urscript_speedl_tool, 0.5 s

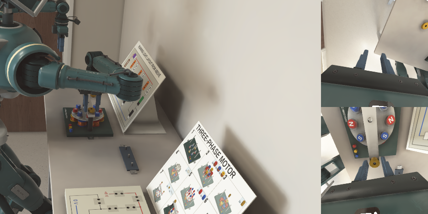R -179 779 1658, 0 100 -1, 92 0 38, 37. L -415 718 2199, 0 100 0, 38 0 -92, 37. Base. Camera 896, 5 41 91, 99 -13 0

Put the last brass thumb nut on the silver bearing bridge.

speedl(in_tool([0.000, 0.000, 0.000, -0.01, 0.01, -2.09]), a=5) # right
rq_move(169) # right
speedl(in_tool([0.000, 0.000, 0.000, 0.00, 0.00, 0.00]), a=5) # left
rq_move(170) # left
set_base([0.000, 0.000, 0.000])
